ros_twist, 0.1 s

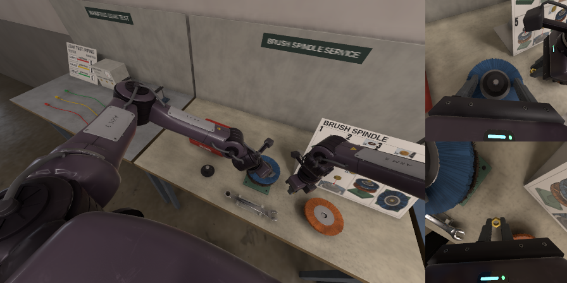R 522 -146 60, 0 0 -100, 72 -69 -1, 18. L 541 -4 124, 55 -36 -76, -55 -84 0, 80. Base. Camera 126 34 707, 57 29 -77, 45 -89 0

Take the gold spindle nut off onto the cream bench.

right_twist: {linear: {x: 0.001, y: -0.011, z: -0.091}, angular: {x: -0.04, y: -0.01, z: -0.69}}
right_gripper: {position: 0.011}
left_twist: {linear: {x: 0.001, y: 0.003, z: -0.001}, angular: {x: 0.00, y: 0.00, z: 0.00}}
left_gripper: {position: 0.080}
cmd_vel: {linear: {x: 0.000, y: 0.000}, angular: {z: 0.00}}
